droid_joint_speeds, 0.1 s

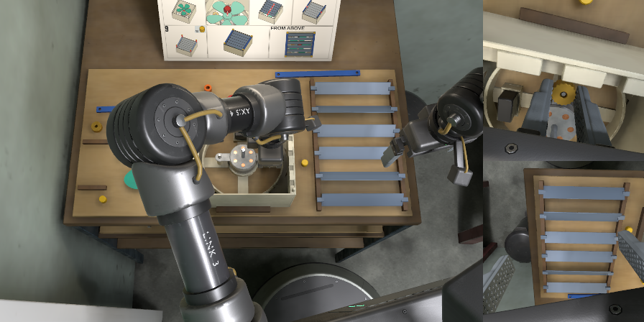R joints 151 16 -121 132 -43 36 -155, 355 -127 256, 0 0 -100, 0 100 0, 110. L joints 118 10 -127 111 -52 15 -98, 476 110 75, 0 0 -100, -97 26 0, 24. Torso joints 725. Base. Camera 168 260 1045, 30 -9 -95, -25 -97 1

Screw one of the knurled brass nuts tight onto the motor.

[0.00, 0.00, 0.00, -0.01, 0.00, 0.01, -0.01, 0.00, -0.02, 0.01, 0.04, -0.02, -0.05, 0.01, -2.01, 1.00, -0.002, 0.000, 0.000, 0.00]
